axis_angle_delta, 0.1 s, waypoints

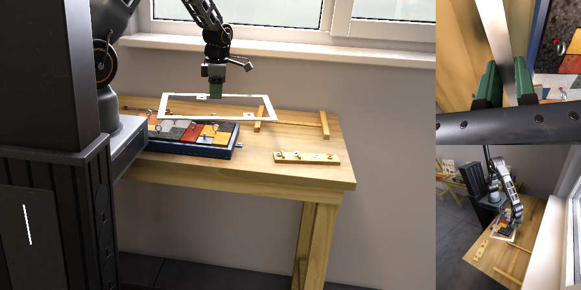R 445 -242 111, 0 0 -100, -98 -21 0, 19. Base. Camera -794 -443 497, 90 14 -41, 17 -99 4

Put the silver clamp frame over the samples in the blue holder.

position: -0.8 0.6 0.1; rotation: 0.01 0.00 -1.00 6.3; gripper: 0.0
base: 0.0 0.0 0.0
